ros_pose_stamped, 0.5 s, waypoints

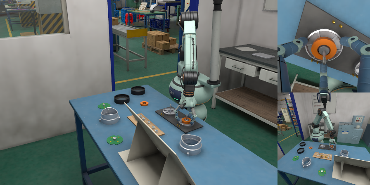R 288 389 44, 0 0 -100, -1 -100 0, 75, tips 0 -46 146, 40 23 146, -40 23 146. Base. Camera 1127 1366 749, -44 -81 -39, -88 48 0
pose: {position: {x: 0.2877, y: 0.3890, z: 0.0438}, orientation: {x: 1.000, y: -0.003, z: -0.002, w: 0.000}}
gripper: {position: 0.0752}
thumb: {thumb_x: 0.0000, thumb_y: -0.0456, thumb_z: 0.1462}
index: {index_x: 0.0397, index_y: 0.0225, index_z: 0.1462}
middle: {middle_x: -0.0397, middle_y: 0.0226, middle_z: 0.1464}
base: {forward: 0.0000, left: 0.0000, turn_left: 0.000}

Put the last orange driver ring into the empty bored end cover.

pose: {position: {x: 0.3100, y: 0.3612, z: 0.0820}, orientation: {x: 1.000, y: -0.003, z: -0.002, w: 0.000}}
gripper: {position: 0.0758}
thumb: {thumb_x: 0.0000, thumb_y: -0.0458, thumb_z: 0.1462}
index: {index_x: 0.0403, index_y: 0.0225, index_z: 0.1461}
middle: {middle_x: -0.0405, middle_y: 0.0235, middle_z: 0.1464}
base: {forward: 0.0000, left: 0.0001, turn_left: 0.000}
